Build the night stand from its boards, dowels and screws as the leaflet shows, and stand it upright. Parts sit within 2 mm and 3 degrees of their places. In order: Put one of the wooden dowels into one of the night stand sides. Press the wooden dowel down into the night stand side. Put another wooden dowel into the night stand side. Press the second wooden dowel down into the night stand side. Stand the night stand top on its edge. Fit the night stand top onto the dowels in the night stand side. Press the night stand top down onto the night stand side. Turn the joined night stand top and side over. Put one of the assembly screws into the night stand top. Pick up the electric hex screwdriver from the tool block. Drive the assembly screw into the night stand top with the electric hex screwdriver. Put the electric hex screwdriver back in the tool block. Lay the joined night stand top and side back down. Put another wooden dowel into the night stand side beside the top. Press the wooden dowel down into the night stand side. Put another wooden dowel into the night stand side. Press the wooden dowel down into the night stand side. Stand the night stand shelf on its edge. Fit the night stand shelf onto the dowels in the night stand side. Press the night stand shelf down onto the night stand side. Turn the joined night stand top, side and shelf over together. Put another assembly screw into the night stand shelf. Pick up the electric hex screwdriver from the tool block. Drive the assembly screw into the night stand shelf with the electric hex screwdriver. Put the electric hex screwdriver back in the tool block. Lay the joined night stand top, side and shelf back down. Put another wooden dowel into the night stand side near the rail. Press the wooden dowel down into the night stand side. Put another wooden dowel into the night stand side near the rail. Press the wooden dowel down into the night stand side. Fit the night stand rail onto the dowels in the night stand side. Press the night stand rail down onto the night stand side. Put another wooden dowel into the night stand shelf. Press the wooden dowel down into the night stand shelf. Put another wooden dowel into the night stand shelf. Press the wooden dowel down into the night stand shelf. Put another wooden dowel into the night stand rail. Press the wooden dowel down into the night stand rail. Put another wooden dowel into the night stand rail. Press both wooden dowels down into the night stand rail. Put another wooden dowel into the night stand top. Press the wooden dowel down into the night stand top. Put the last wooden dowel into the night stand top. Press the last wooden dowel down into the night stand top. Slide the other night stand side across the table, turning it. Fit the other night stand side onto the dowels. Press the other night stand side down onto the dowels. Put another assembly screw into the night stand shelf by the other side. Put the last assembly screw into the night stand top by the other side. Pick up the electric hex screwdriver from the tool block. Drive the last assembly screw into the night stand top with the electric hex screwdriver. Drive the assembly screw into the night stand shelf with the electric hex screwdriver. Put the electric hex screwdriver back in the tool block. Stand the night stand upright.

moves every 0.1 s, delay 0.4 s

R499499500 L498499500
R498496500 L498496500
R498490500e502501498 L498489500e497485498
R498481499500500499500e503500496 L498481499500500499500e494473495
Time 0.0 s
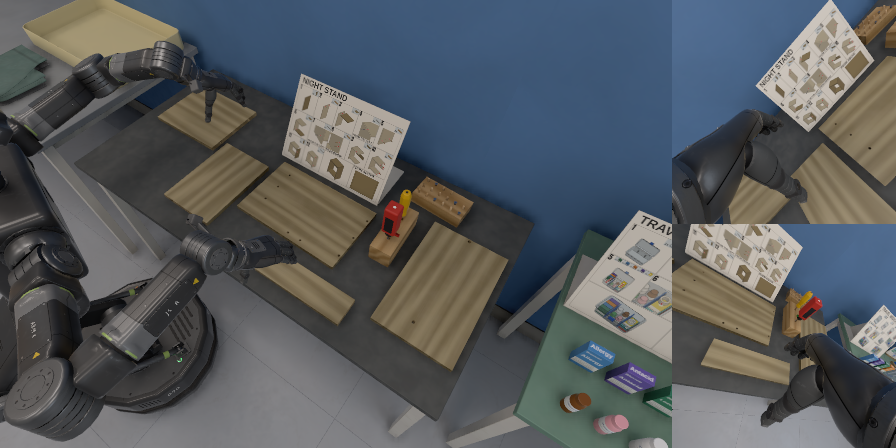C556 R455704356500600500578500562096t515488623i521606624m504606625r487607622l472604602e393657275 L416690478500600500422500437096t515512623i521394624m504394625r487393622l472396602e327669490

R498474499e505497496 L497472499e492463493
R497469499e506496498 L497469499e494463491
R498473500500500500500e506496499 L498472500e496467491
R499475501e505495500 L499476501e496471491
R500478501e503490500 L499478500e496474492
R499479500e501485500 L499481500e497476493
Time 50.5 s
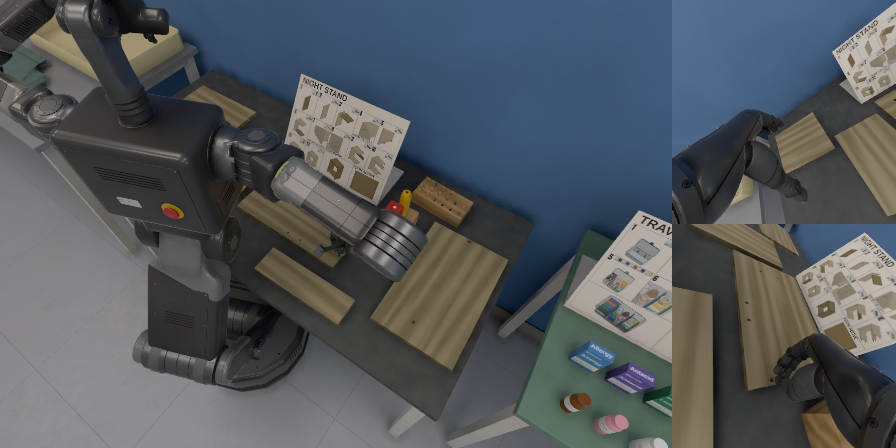C556 R500752395496600499471499596000t515541623i524554625m506555624r490541558l478542552e520640331 L359653498500600500445500417096t515512623i521394624m504394625r487393622l472396602e280640454

R500500501498500503500
hold
hold
hold
hold
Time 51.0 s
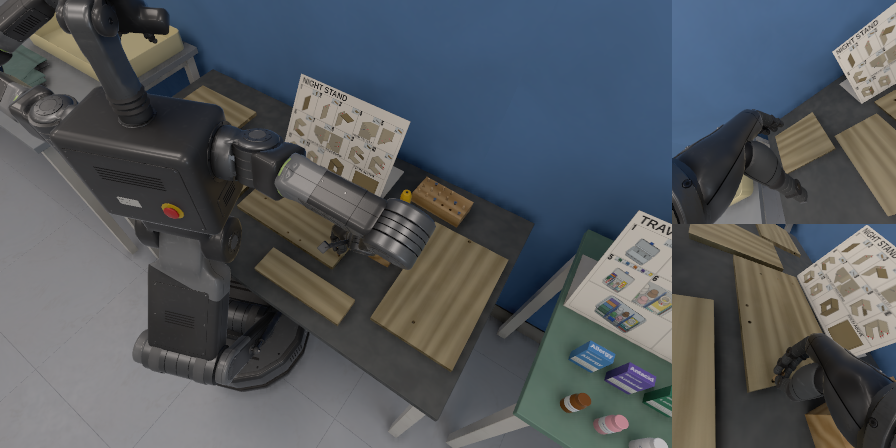C556 R500752395490599495471502596000t515541623i524554625m506555624r490541558l478542552e523638336 L360653498500600500445500417096t515512623i521394624m504394625r487393622l472396602e280640454

hold
hold
hold
R501500501
hold
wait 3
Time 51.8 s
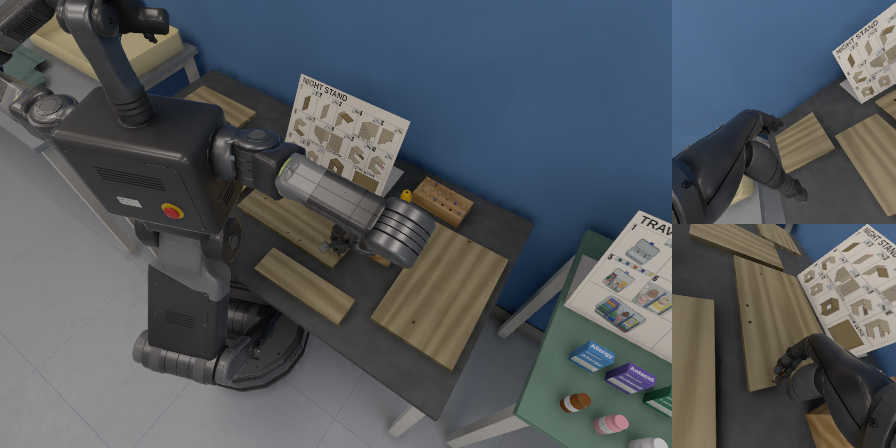C556 R499752395489599495471502596000t515541623i524554625m506555624r490541558l478542552e524638336 L359653498500600500445500417096t515512623i521394624m504394625r487393622l472396602e280640454

hold
hold
hold
hold
R500499502501500500500
R500498503502500500500
Re494504492
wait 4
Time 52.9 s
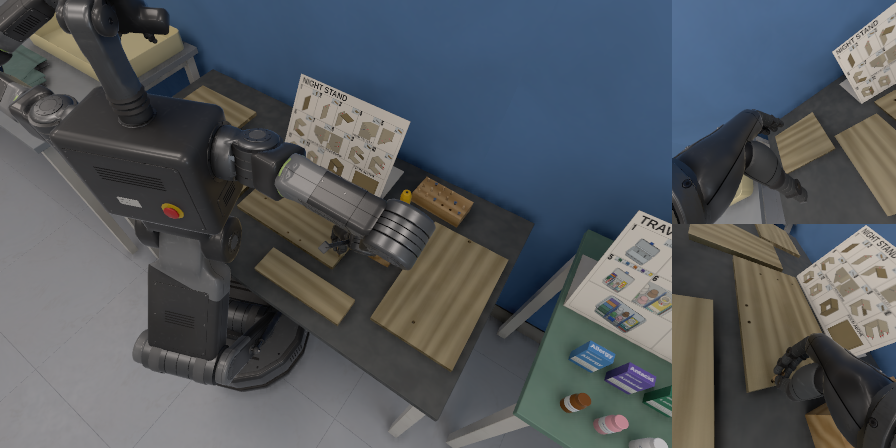C556 R500752395489599496471501596000t515541623i524554625m506555624r490541558l478542552e523639336 L359653498500600500445500417096t515512623i521394624m504394625r487393622l472396602e280640454

R500501500
R500503499
R500504499
R501503500
R501502501
R500502501e503499503
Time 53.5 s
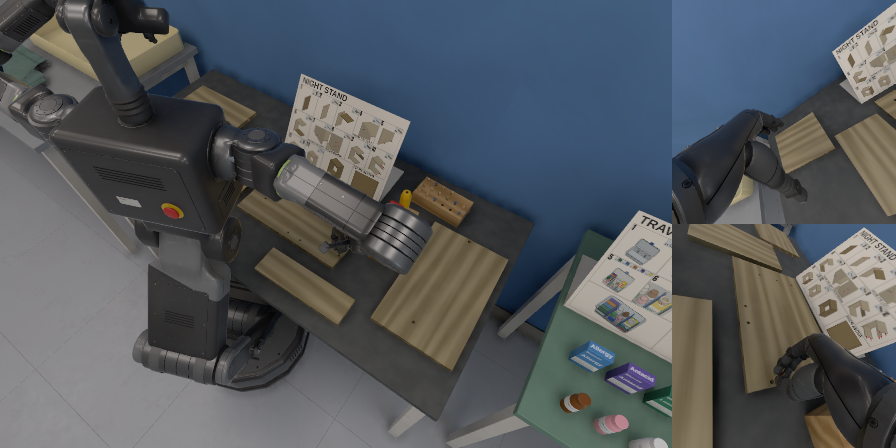C556 R500752395489599497471500596000t515541623i524554625m506555624r490541558l478542552e522640334 L359653498500600500445500417096t515512623i521394624m504394625r487393622l472396602e280640454

R500501501e503498503
Re502498502
hold
hold
hold
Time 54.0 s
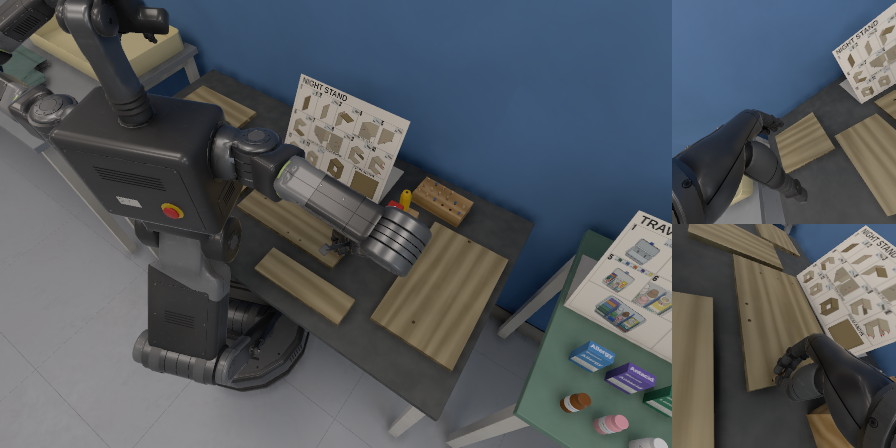C556 R500754395489599497471500596000t515541623i524554625m506555624r490541558l478542552e522641334 L359653498500600500445500417096t515512623i521394624m504394625r487393622l472396602e280640454

R500498501
R500497501500499500500
R500496501501493500500
R500497500502487500500e501499501
R501498500503483500500
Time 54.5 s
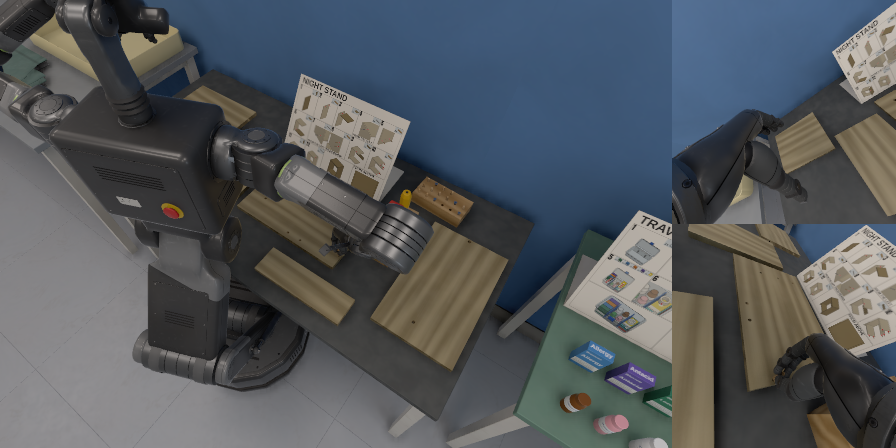C556 R500754395489599497471500596000t515541623i524554625m506555624r490541558l478542552e523641335 L359653498500600500445500417096t515512623i521394624m504394625r487393622l472396602e280640454

R501499500504482500500
R501499499504481500500e502504503
R501499500503481500500
R501499500503481500500
R500499500503482500500
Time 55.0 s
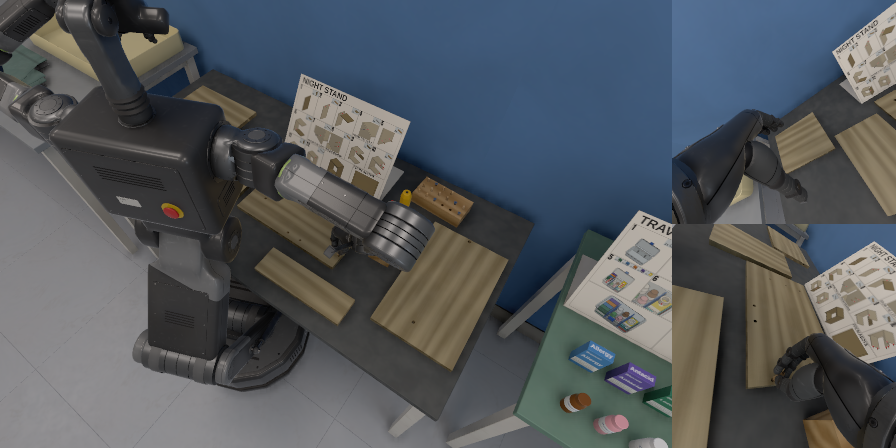C556 R500753395490599498458498591000t515541623i524554625m506555624r490541558l478542552e523640336 L359653498500600500445500417096t515512623i521394624m504394625r487393622l472396602e280640454

R501499500503485500500
R501499501502489500500
hold
R500500501500498500500
hold
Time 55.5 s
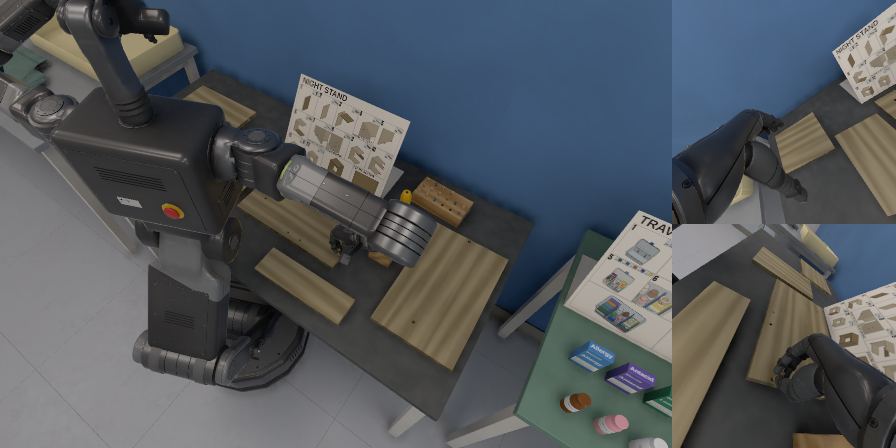C556 R500753394490600501432493573000t515541623i524554625m506555624r490541558l478542552e525642338 L359653498500600500445500417096t515512623i521394624m504394625r487393622l472396602e280640454

hold
hold
R499501500
R498502499
R498503500
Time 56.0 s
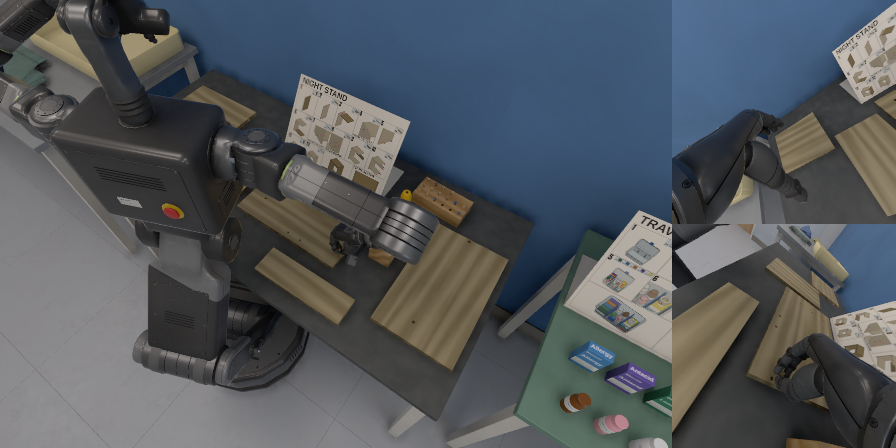C556 R501753394490600502425492566000t515541623i524554625m506555624r490541558l478542552e526642340 L359653498500600500445500417096t515512623i521394624m504394625r487393622l472396602e280640454

R499503501
R500505501
R501506501
R500504501
Rt500503500i499499500r500501500
Rt500503499
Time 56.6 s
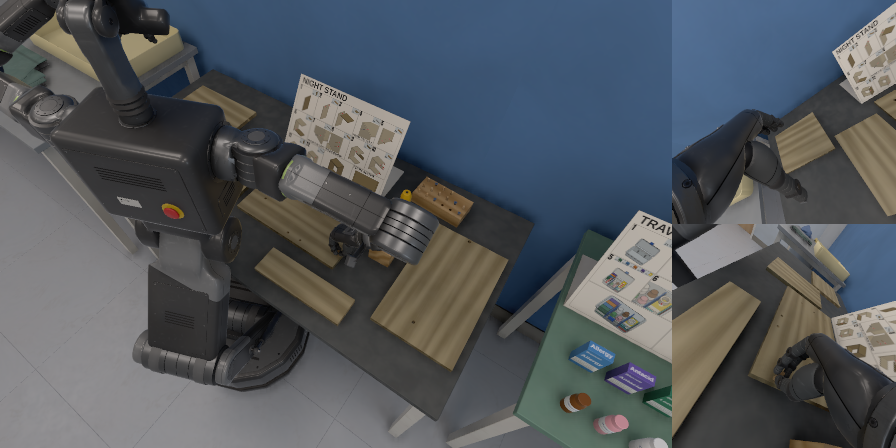C556 R500754394490600502425492566000t515541623i524554625m506555624r490541558l478542552e527643340 L359653498500600500445500417096t515512623i521394624m504394625r487393622l472396602e280640454

hold
Rm500499500
Rt500503499l501499501
hold
Rt501504499m500498500
hold
Rt500503499m500499500
Rt500502500
Rt500501500r500500501l500500501
Ri500500499m500501500r500499502
Rt500500499i500501500r500499502l500499502
Rt500499500r500500502l500500502
R500500501t500497501i500503501m500503501r500500502l500500502
Rt500493501i500506501m500506501r500498503l500500503
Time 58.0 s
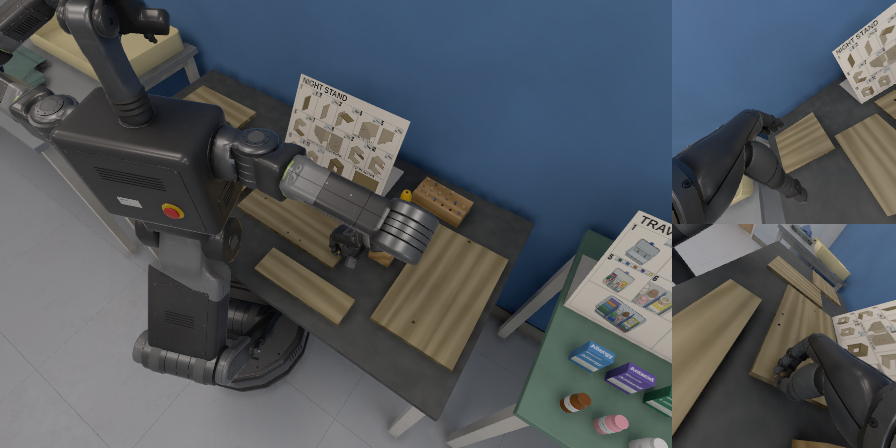C556 R500756394490600502425492566000t515540624i523553625m506554624r490542558l479541553e527644341 L359653498500600500445500417096t515512623i521394624m504394625r487393622l472396602e280640454

Rt500493501i500507501m500506501r500498504l500500502
Ri500505500
Rt500497500r500500502l501500501
hold
Rr500501501
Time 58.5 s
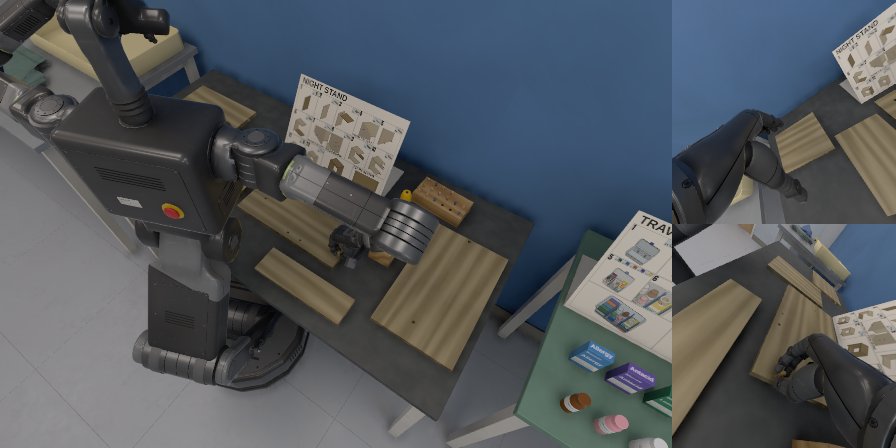C556 R500756394490600502425492566009t515535624i523559626m506559625r490540563l478540557e527644341 L359653498500600500445500417096t515512623i521394624m504394625r487393622l472396602e280640454

Rl500499501
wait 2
R499495500499500498500l501500501
R499490501499500495500
R501485501499500493500
R504485501499500492500
R508491501
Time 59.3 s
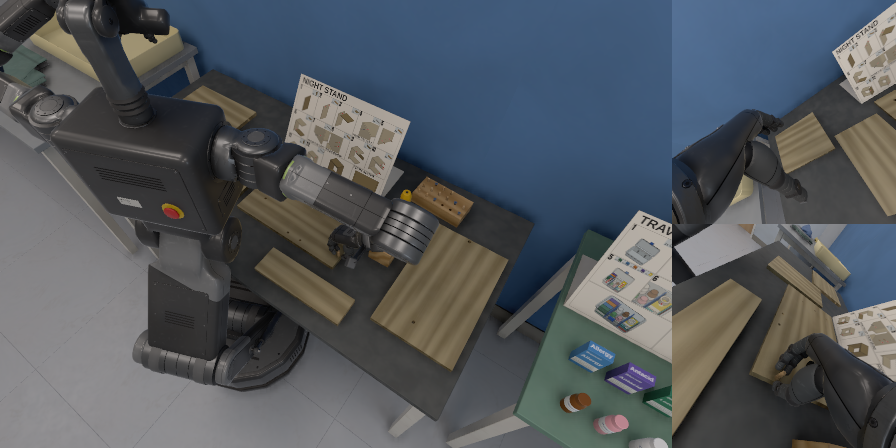C556 R500756394490600502425492566016t515531624i523562626m506562626r490540566l478539559e527644341 L359653498500600500445500417096t515512623i521394624m504394625r487393622l472396602e280640454

R510500501
R509507501
R505510500
R504511500
R503512500
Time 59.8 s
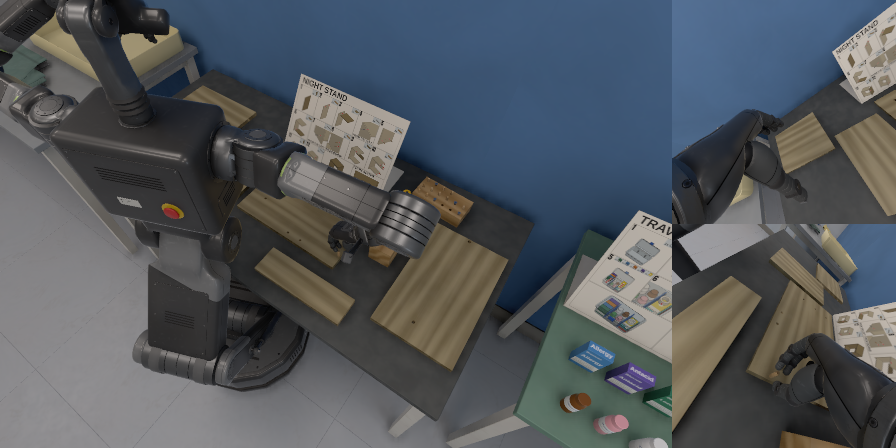C556 R502751394500600500425500566016t515531624i523562626m506562626r490540566l479539560e526638340 L359653498500600500445500417096t515512623i521394624m504394625r487393622l472396602e280640454

hold
hold
hold
R503499499
R501492500i500501501
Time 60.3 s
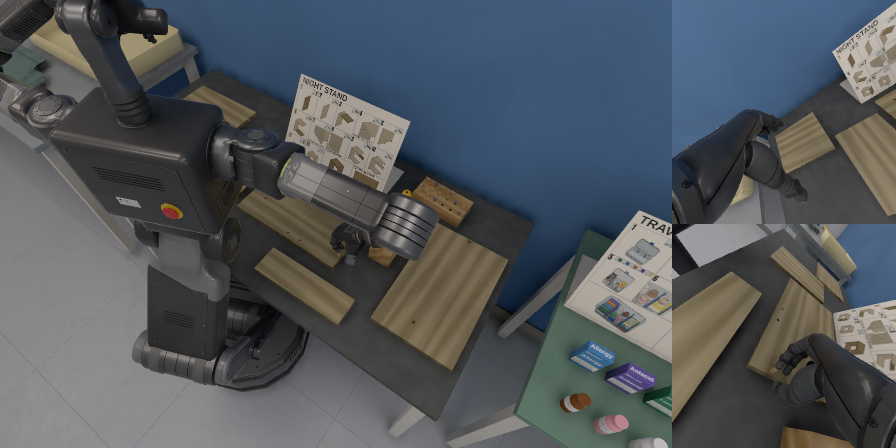C556 R503753394499600500425499566016t515531624i524562625m506562626r490540566l479539560e527640341 L359653498500600500445500417096t515512623i521394624m504394625r487393622l472396602e280640454

R501493501
R501500501
R502509500
R502513500
R503511499
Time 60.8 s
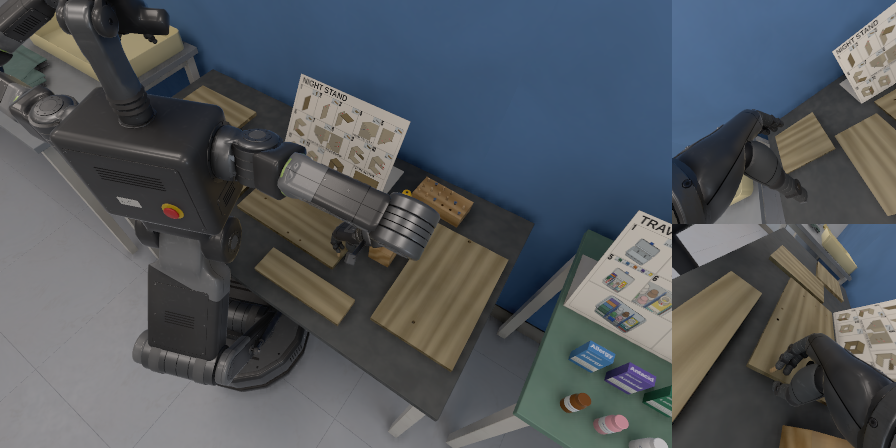C556 R504752394499600500425499566016t515531624i524563626m506562626r490540566l479539560e526639340 L360653498500600500445500417096t515512623i521394624m504394625r487393622l472396602e280640454

hold
R505509498499500498500i501504502
Ri501505502
Ri501506502
hold
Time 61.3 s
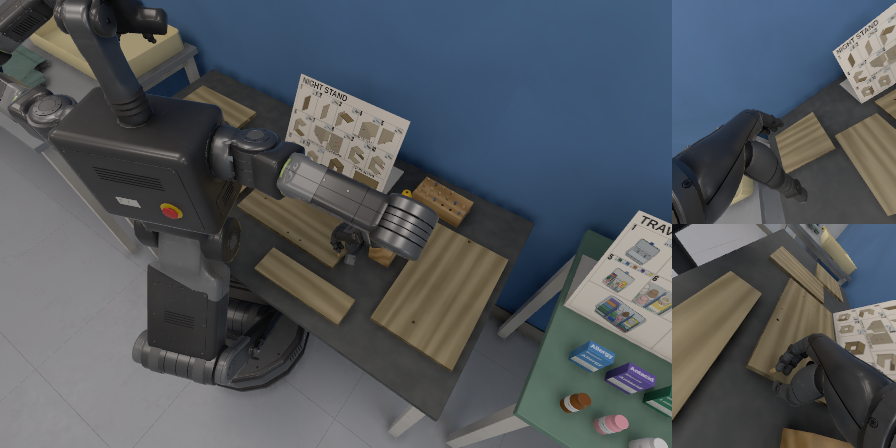C556 R503753394498600501425498566014t515531624i523559624m506562626r490540566l479539560e527641341 L359653498500600500445500417096t515512623i521394624m504394625r487393622l472396602e280640454

R504506498i501507503
R504499498
R500490501498500499500i501507503
R494479507497499500500
R484470518493498501500i500499500
R472468529488497503500i500496499
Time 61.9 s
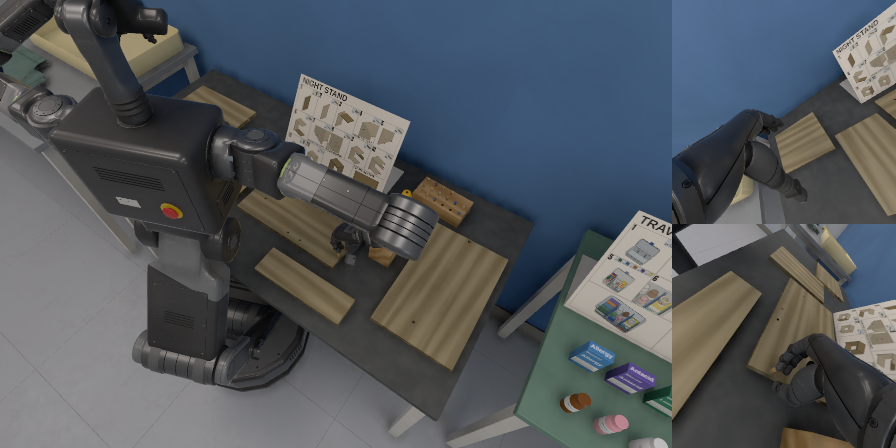C556 R503753394499600500425499566015t515531624i523560624m506562626r490540566l479539560e527641341 L359653498500600500445500417096t515512623i521394624m504394625r487393622l472396602e280640454

R462470539485496504500
R460474542484497504500i500498499
R461477542483498502500
R460479544482498500500
R459483545482499497500
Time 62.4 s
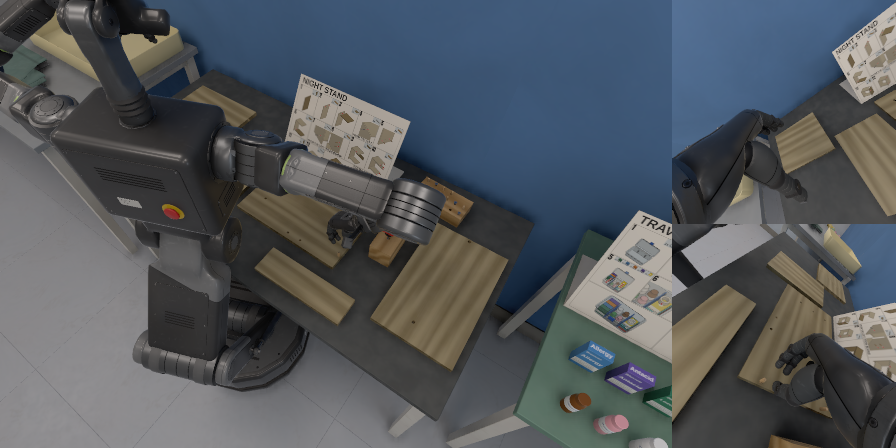C556 R499744399498600492423504564017t515531624i524565627m506562626r490540566l479539560e529633346 L360653497500600500445500417096t515512623i521394624m504394625r487393622l472396602e280640454

R457487547483501495500
R455491546484502493500e501553577
R452495545486503492500
R451499543488505491500
R448503540492507490500
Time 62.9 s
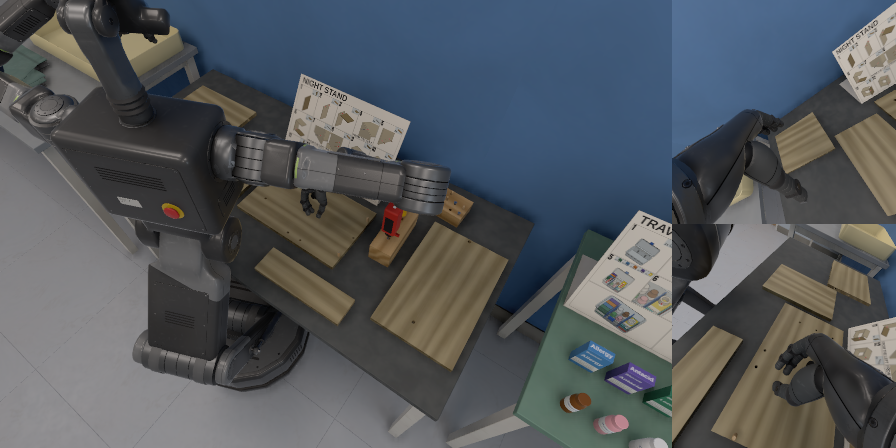C556 R479733418496593464420519557016t515531624i524563626m506562626r490540566l479539560e538646368 L359653498500600500445500417096t515512623i521394624m504394625r487393622l472396602e280640454

R448506537495509490500
R447508534499511491500
R447510532502513492500
R447510531505514494500
R448510531507516496500e461517539
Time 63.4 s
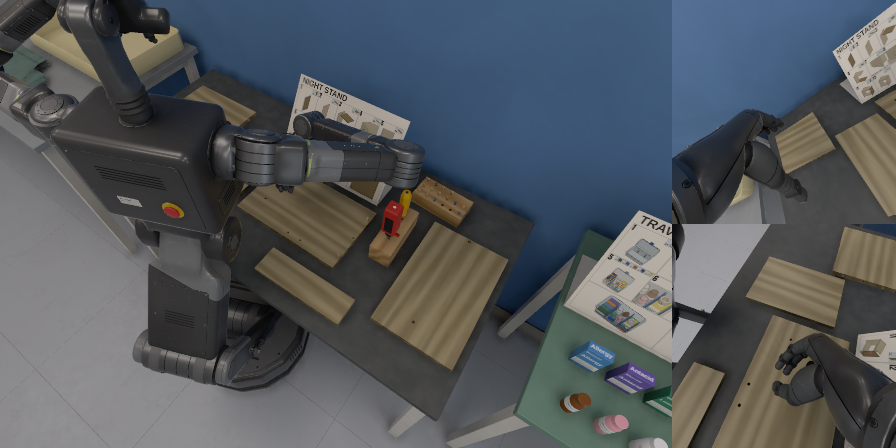C556 R457731439505583445427541555016t515531624i524563626m506562626r490540566l479539560e534668406 L359653498500600500445500417096t515512623i521394624m504394625r487393622l472396602e280640454

R450510532509517498500
R452510533510518501500
R454510535511518503500
R457509537511518505500
R460509540511518507500
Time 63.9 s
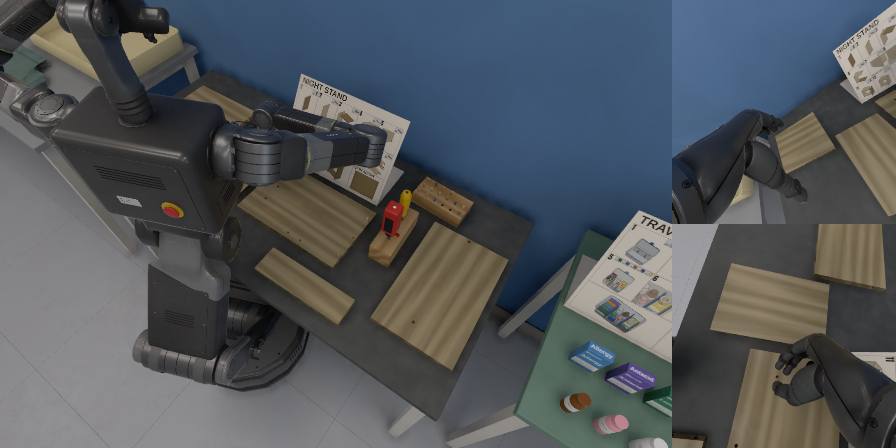C556 R432736455504584446446548570016t515531624i524563626m506562626r490540566l479539560e515680432 L359653498500600500445500417096t515512623i521394624m504394625r487393622l472396602e280640454

R465509542511517509500
R472509542510516509500e476514503
R480507538508513508500e481511502
R488506528506509506500e487508501
R494504517504505504500
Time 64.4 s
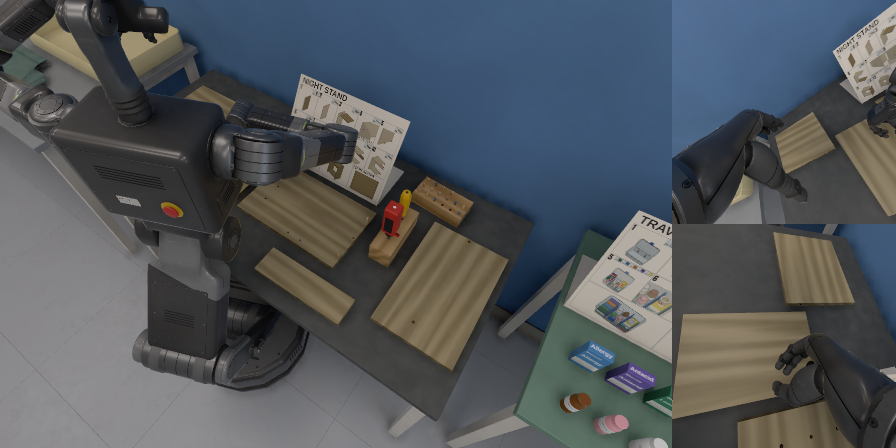C556 R409741474486591461468533589016t515531624i524563626m506562626r490540566l479539560e498689441 L359653498500600500445500417096t515512623i521394624m504394625r487393622l472396602e280640454

hold
R501500502501501501500
hold
hold
hold
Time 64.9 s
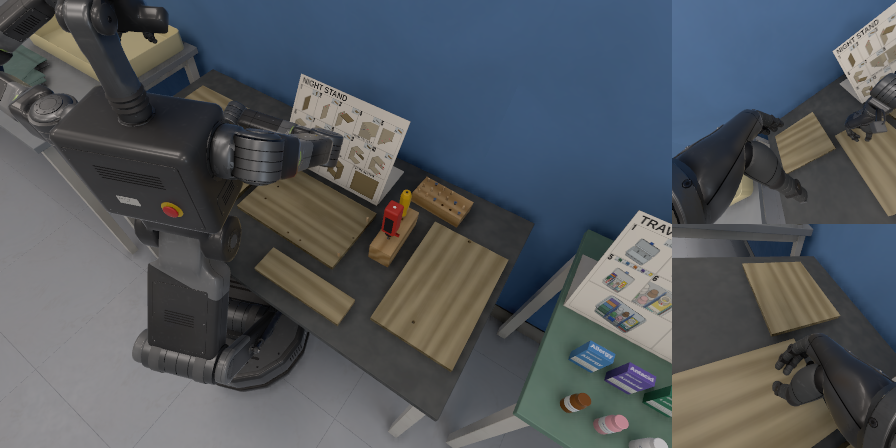C556 R399744490470592476483520596016t515531624i524563626m506562626r490540566l479539560e489694443 L359653498500600500445500417096t515512623i521394624m504394625r487393622l472396602e280640454

hold
hold
R501499498
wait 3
Ri500501500
Rt500492502i499510502m500494495
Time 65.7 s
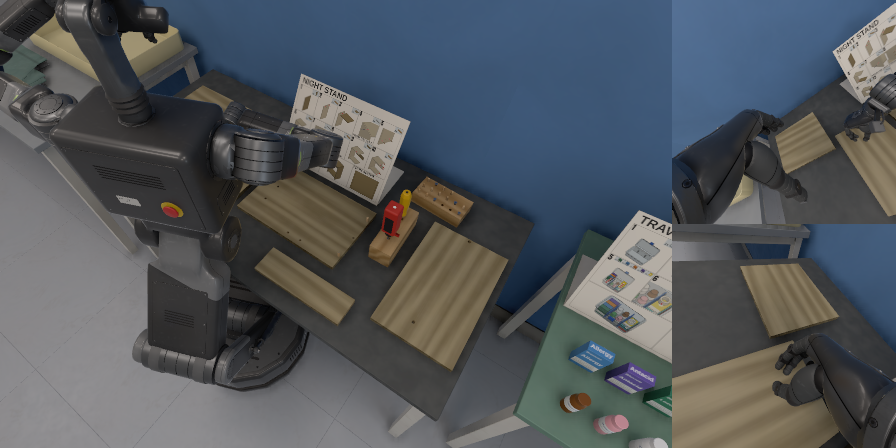C556 R399745491469592477483519597016t515531624i524563626m506562626r490540566l479539560e489694442 L359653498500600500445500417096t515512623i521394624m504394625r487393622l472396602e280640454

Rt500478502i498525502m499483480
Rt500465500i493535499m500481463
Rt500466497i494531496m500489460
Rt500477496i493518496m501499472
Rm501501487
Ri498502499
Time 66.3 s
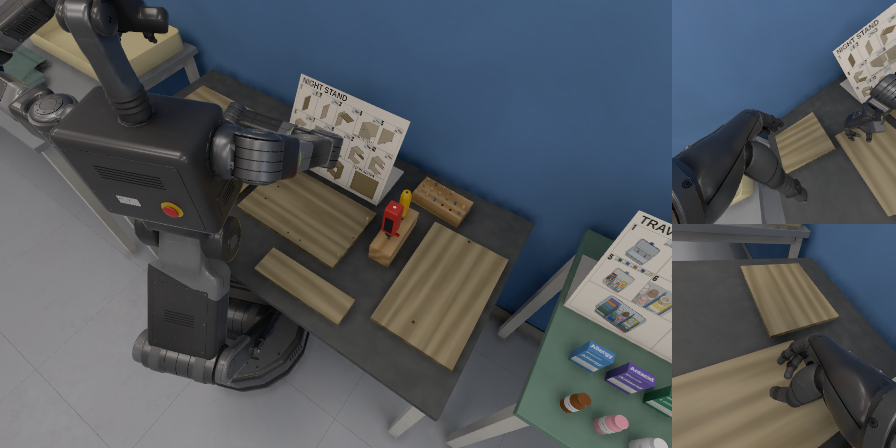C556 R399745491469592477483519597033t515517627i523581628m505549611r490540566l479539560e489694442 L359653498500600500445500417096t515512623i521394624m504394625r487393622l472396602e280640454

Rm500500498
B500502498
B501508490
B503517477
B505528463
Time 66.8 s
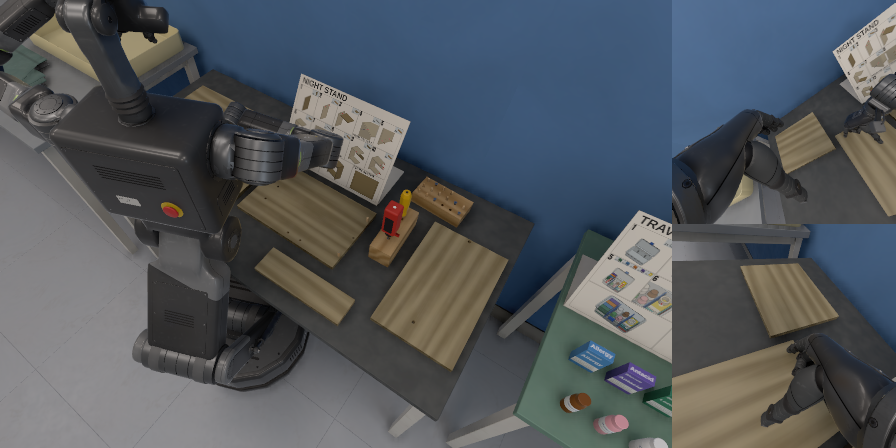C556 R399745491469592477483519597071t515488623i515604624m506543575r490540566l479539560e489694442 L359653498500600500445500417096t515512623i521394624m504394625r487393622l472396602e280640454

B507538451
B509546441
B511551434
B512555429
B512556426
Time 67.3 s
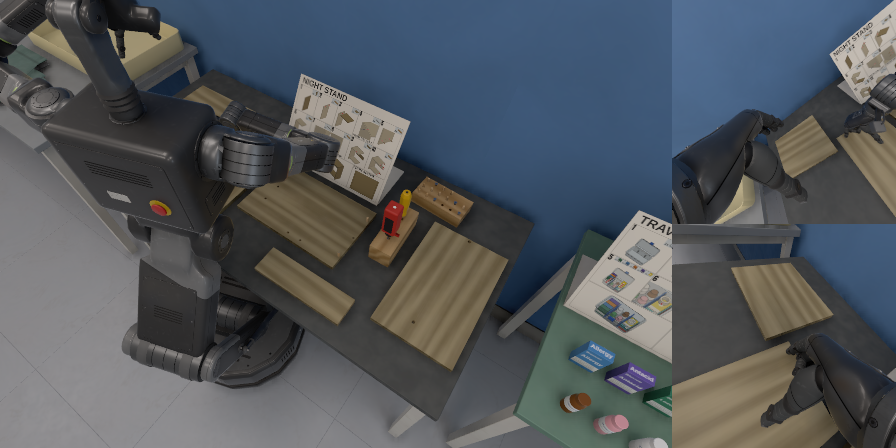C556 R399744494467592480491518598070t515488623i515602625m506543574r490540566l479539560e486694440 L361653504500600500439500421096t515512623i521394624m504394625r487393622l472396602e277640464

B512555427
B512554428
B511550435
B509544443
B507536453
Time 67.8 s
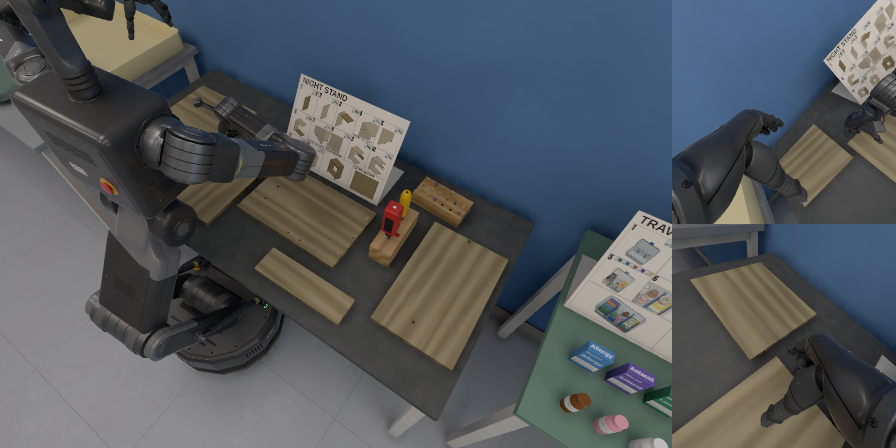C556 R398745506463592488516519597070t515488623i515602625m506543574r490540566l479539560e470694432 L363653526500600500421500439096t515512623i521394624m504394625r487393622l472396602e274640505

B504526466
B502515480
hold
hold
hold
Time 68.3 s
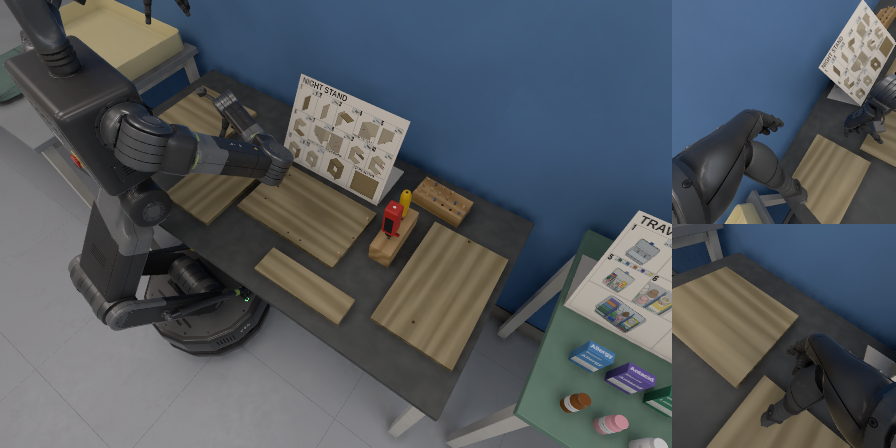C556 R401745516462592496536519591070t515488623i515602625m506543574r490540566l479539560e455694427 L371653543500600500410500457096t515512623i521394624m504394625r487393622l472396602e280640544

hold
hold
hold
R501499499
hold
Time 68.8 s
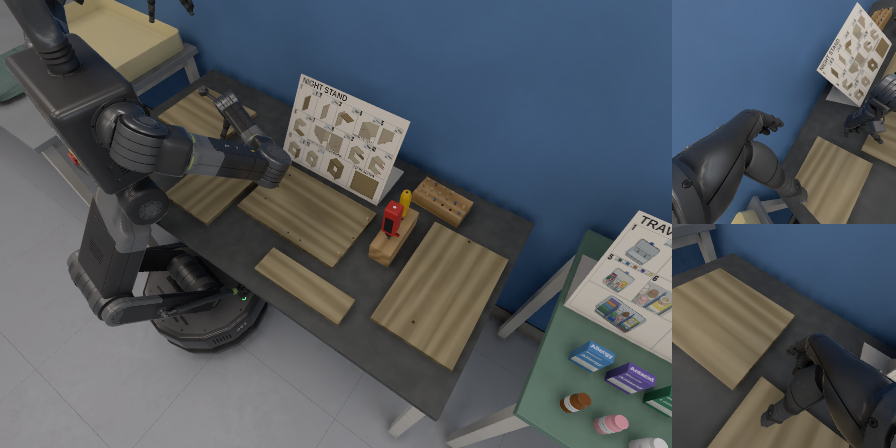C556 R402745516461592497538519591070t515488623i515602625m506543574r490540566l479539560e452694426 L373653543500600500409500459096t515512623i521394624m504394625r487393622l472396602e282640549

hold
hold
hold
hold
hold
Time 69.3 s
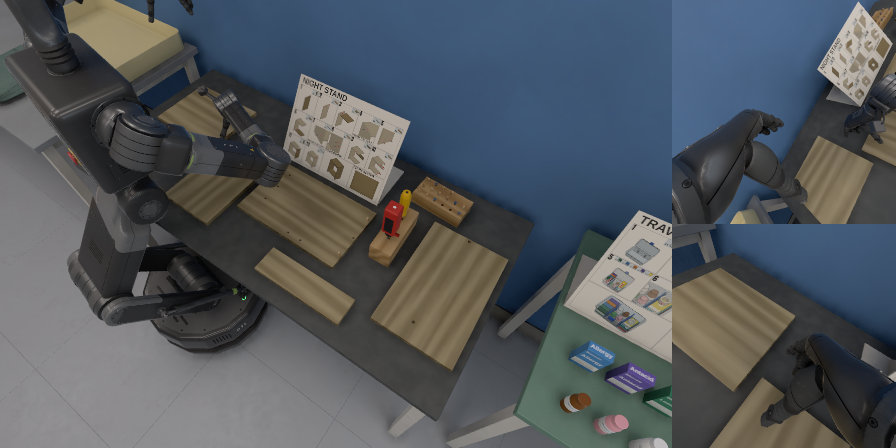C556 R402745516462592497538519591070t515488623i515602625m506543574r490540566l479539560e452694427 L372653544500600500409500459096t515512623i521394624m504394625r487393622l472396602e281640549

hold
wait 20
R500500501t500508502i500497501 L497506503499503503500t500497501i500503501m500503500r500503500l500502501
R500501503t500514502i500491501 L492515508499507506500t500492501i500508501m500509500r500509500l500506503
R499502505t500515501i500489500 L486526516497512509500t500488501i500511501m500512500r500512500l500508504
R499503506t500511500i500491499 L482534521496515510500t500488500i500512500m500512500r500512500
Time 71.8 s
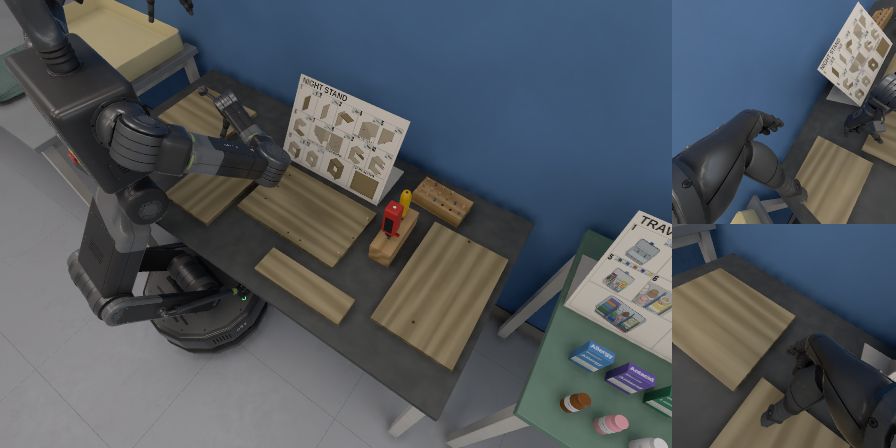C556 R402745516462592497538519591070t515488623i515602625m506543574r490540566l479539560e452694427 L372653544500600500409500459096t515512623i521394624m504394625r487393622l472396602e281640549

R498503507t500509499i500492499 L479541524494517509500t500489500i500511500m500512500r500512500l501505502
R498503508t500511500i500489500 L479544525493519507500t500488500i500511500m500512500r500512500l501507503
R499503507t500505500i500495500m500500499r500500499l500500499 L478547526493519504500t500486500i500511500m500512500r500512500l500512503
R499503506t500501500m500501500r500499500l500499500 L477548526493519502500t500488500i500511500m500512500r500512500l500515502
R499502505i500499500m500501500r500499500 L477550525492519499500t500495500i500502500m500501500r500505500l500510500
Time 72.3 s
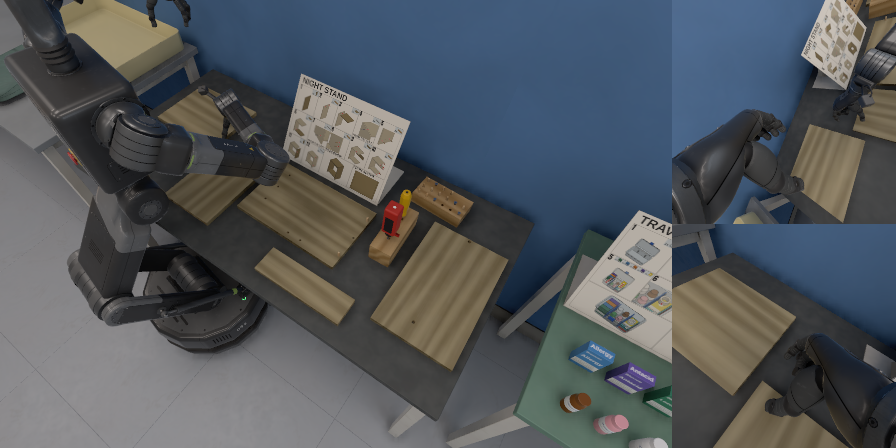C556 R402746519462592497538519591046t515505625i515589625m506543574r490540566l479539560e451694428 L366664550488599497404488475075t515498624i521408625m504408625r488407622l472404606e278642547

R499502505t500504500i500494500m500500499r500500499l500500499 L477551523492519496500t501478495i500512498m500506498r500504500l500506499
R500502505t500501500i500498500m500499500r500501500l500501500 L478552522493518493500t500499500i500503500m500503500l500501500
R500502505t500502500i500498500 L478553520494517491500t501490498i500508499m500505499l500502500
R499501504t500501500i500501500m500500501r500500501l500500501 L479554518494516489500t499508502i500497501m500501501
R499501504 L479556516495516487500i500498500
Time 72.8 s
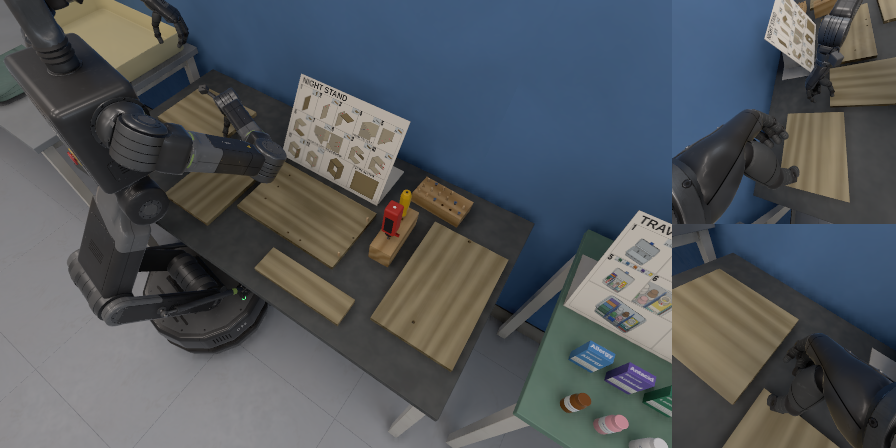C556 R401747522461592497538519591037t515511624i515582625m506544574r490540566l479538559e449695431 L355688563482598488402483508046t515482624i521422626m504422625r488423622l473421609e271645543

R499502504 L479556515496514485500t499507501
R499502504 L480556514497513483500i500499500
R499502504 L482557512499511482500e517522508
R499501504 L484557511501510481500
R499501504 L486554512503509482500
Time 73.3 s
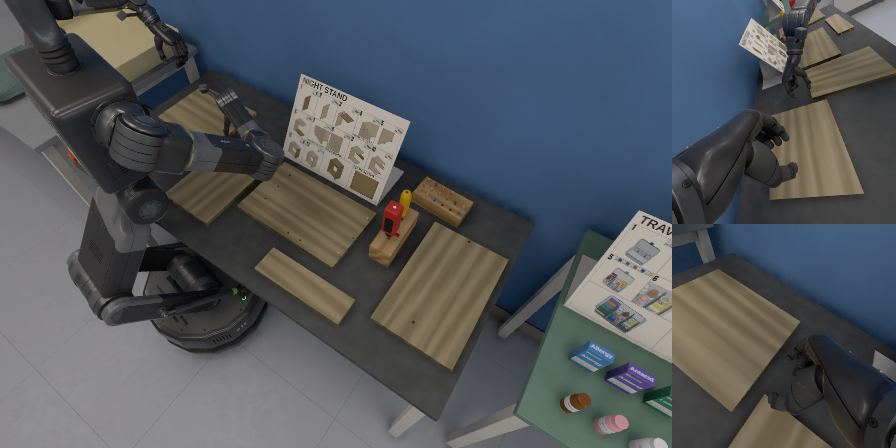C556 R400749525461592497538519591033t515514624i515579625m506543574r490540566l478539560e447695433 L345714572494598481407502536038t515479624i521426625m504426625r488425622l473423609e271650543

R500502504 L489548511503507484500
R500501503 L493535509503505488500e523536499
R500500502 L496522506503503493500e516528497
L498510502
hold
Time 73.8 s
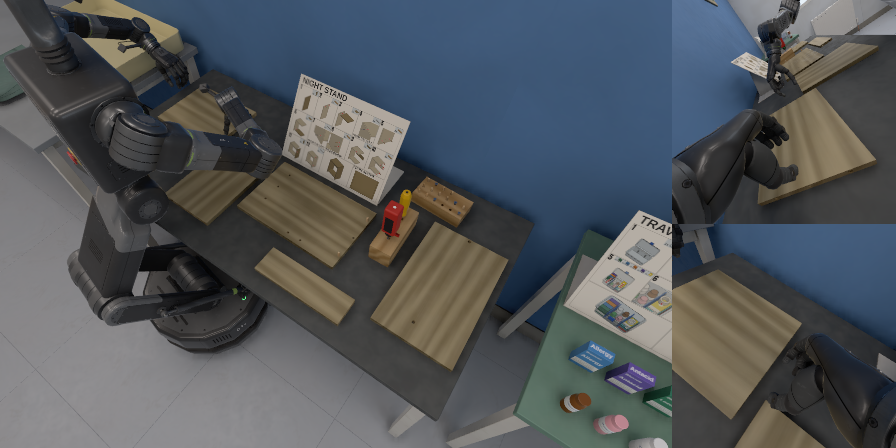C556 R400750527462592497538519591033t515514624i515579625m506544574r490540566l478539560e446695435 L338741578520596478418529550040t515481624i521426625m504426625r488425622l473423609e279662546

R500499499 L500498499501500500500
hold
hold
hold
L500499499
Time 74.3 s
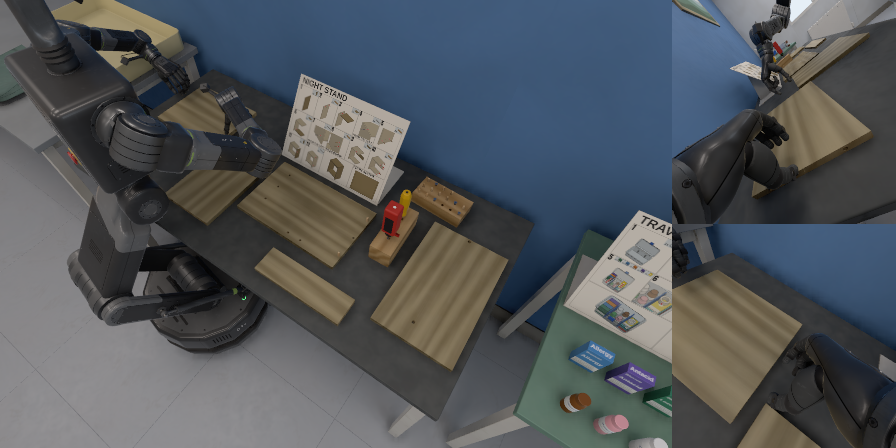C556 R400750528461592497538519591033t515514624i515579625m506544574r490540566l478539560e445695436 L337750581528594480423534554040t515481624i521426625m504426625r488425622l473423609e286673546

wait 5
R500505499501501500500 L502505498
R499512499 L503513498e509515497
R498519500 L504520497e514521496
R497520501 L504521496e514521495
R496518501 L506516494
R494514504 L508517489
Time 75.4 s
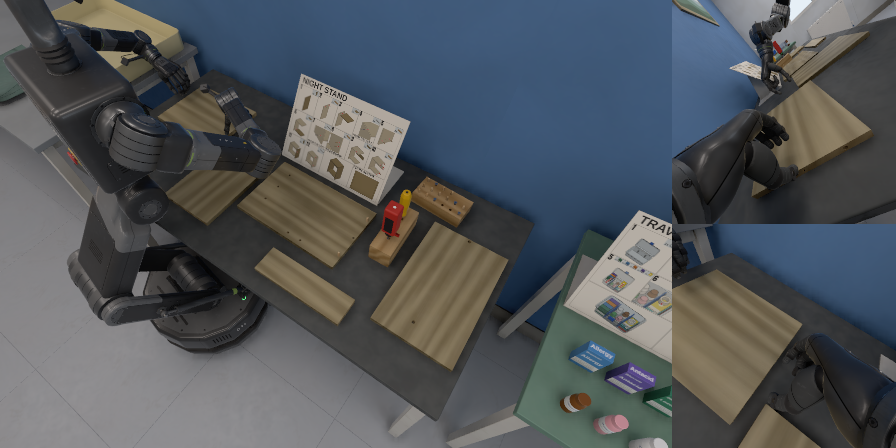C556 R400752528462592498538518591033t515514624i515579625m506544574r490540566l478539560e445695436 L337751581528594480423534554040t515481624i521426625m504426625r488425622l473423609e286673546

R490507509 L510513490
R489502510 L511505493t501498500
R489500506 L512499493
R488500504501499501500i501505501 L512500491t500494500
Ri501507501 L510501492t500489500
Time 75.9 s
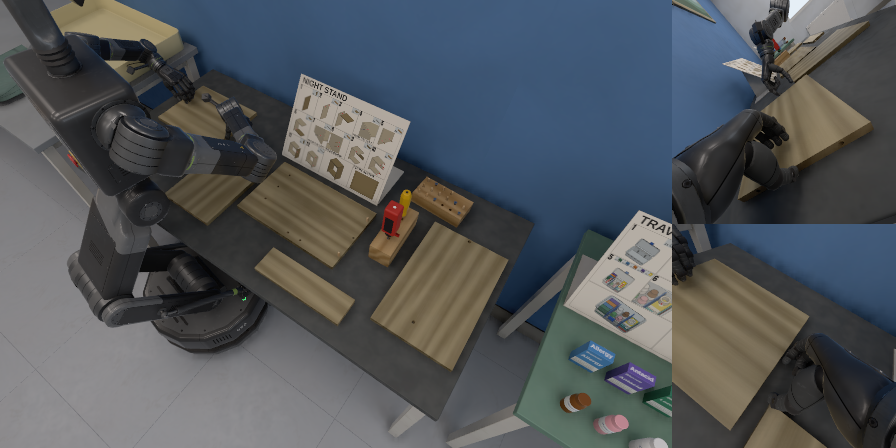C556 R398760529461592498538518591032t515514624i515579625m506544574r490540566l478539560e441699436 L340759578528594481423534554042t514483624i521426625m504426625r488425622l473423609e292681544

Ri502507501 Lt500484500
Ri502508501 Lt501479499
Ri502509501 Lt501476499
Ri503510501 Lt501474498
Ri503511501 Lt502472498
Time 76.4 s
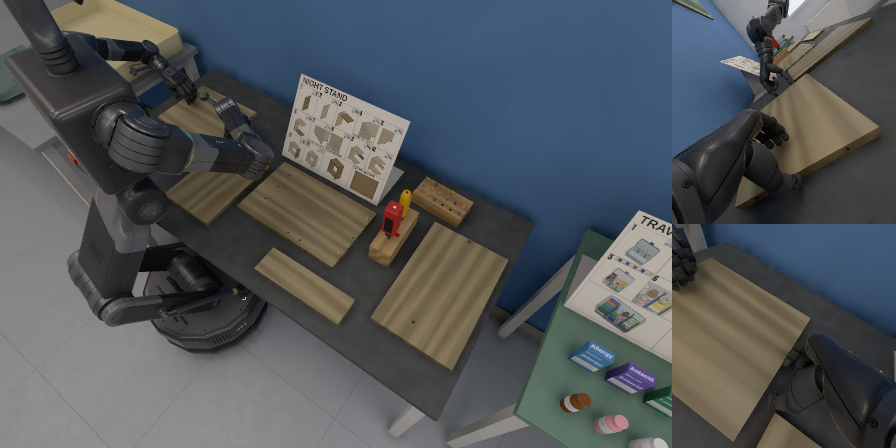C556 R397760531463593499541517590030t515514624i514575625m506543574r490540566l478539560e438699438 L342758577527595482422532554054t514495624i521426625m504426625r488425622l473423609e289680544

Ri503512502 Lt502470497
Ri504512502 Lt502469496
Ri504513501 Lt503467495
Ri505514501 Lt503466495
Ri505515501 Lt503465494
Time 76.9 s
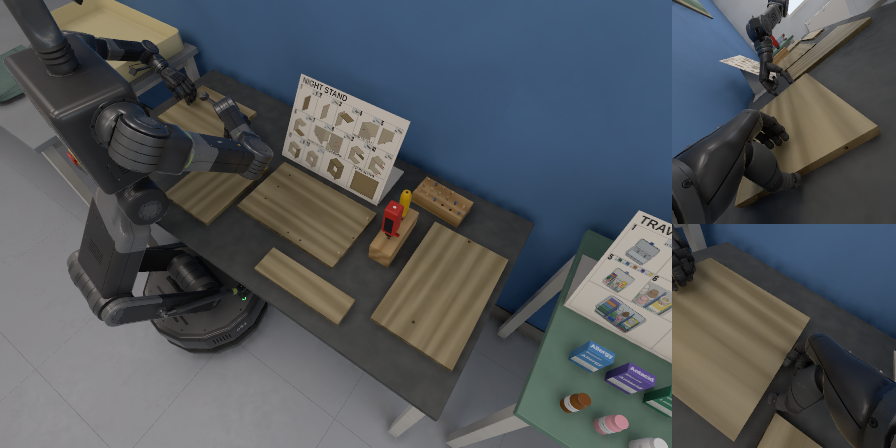C556 R397760531464593499541517589030t515514624i514575625m506543574r490540566l478539560e438699438 L342759577526595482422532554051t514492625i521426625m504426625r488425622l473423609e289680544

Lt504464493
Ri506516501 L511498493499501498500t504463492
L511493493499501499500t504463492
Ri507517500 L512487492500501500500t504462492
R491500502i507518500 L513481492500500501500t504462491
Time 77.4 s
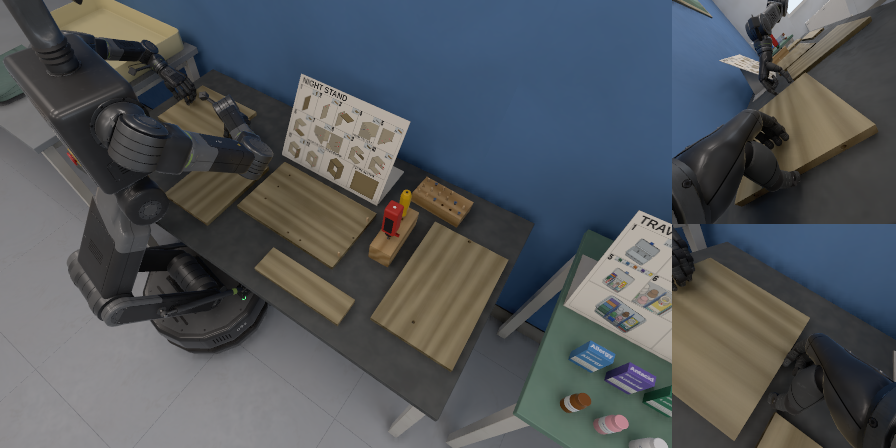C556 R397760531464593499541517589030t515514624i514576625m506543574r490540566l478539560e438699438 L341759578526595482422531554049t514489625i521426625m504426625r488425622l473423609e289680544

Ri508518500 L514475492502501502500
R491500502i508517500 L516469491502501503500
R491500502 L518465489503501504500t505462490
R491500501i508515501 L519463487503501505500t504462490
R491500501i509514501 L522460485504501506500t504462490
